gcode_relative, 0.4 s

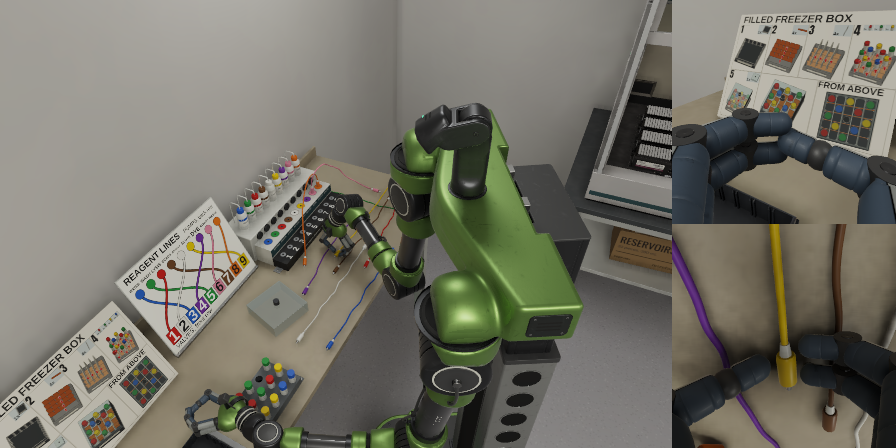R 313 -585 801, -3 16 -99, -86 50 11, 19, tips 0 -18 127, 12 18 131, -12 18 131. L 689 93 953, 100 -9 -2, -9 -99 -7, 0, tips 0 5 128, 12 -4 131, -12 -4 131. Base. Camera 234 730 2121, 4 -75 -67, -100 1 -7

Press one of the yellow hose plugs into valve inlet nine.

T1 G91 G1 X0.4 Y-0.1 Z0.6 A-0.1 B-0.1 C-0.4 S7.5
T1 M100 (thumb) 0.0 3.0 -0.1
T1 M100 (index) 0.0 -4.7 -0.3
T1 M100 (middle) 0.0 -4.9 0.0
